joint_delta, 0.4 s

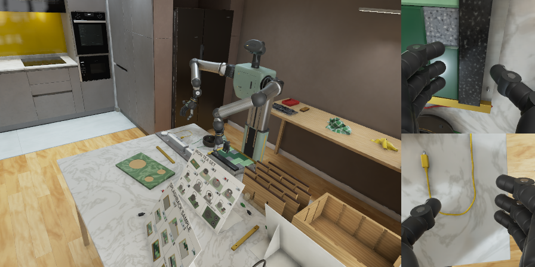R joints 99 65 -119 128 -62 -34 -123, 482 -318 155, 42 -8 -91, -1 -100 9, 61, tips 0 -41 145, 23 39 147, 0 38 147, -23 38 146. L joints 93 25 -122 85 -70 11 -33, 517 207 87, -18 9 -98, 98 -3 -18, 50, tips 0 35 145, 23 -34 147, 0 -33 147, -23 -34 147. Torso joints 893. Base. Camera 1652 1329 1080, -56 -68 -47, -79 60 7

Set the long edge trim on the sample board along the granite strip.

R500500500501499499501501t500500500i500500499m500500500r500500500 L524562515611532409545501t500500500i500500500m500499500r500500500 B500500500
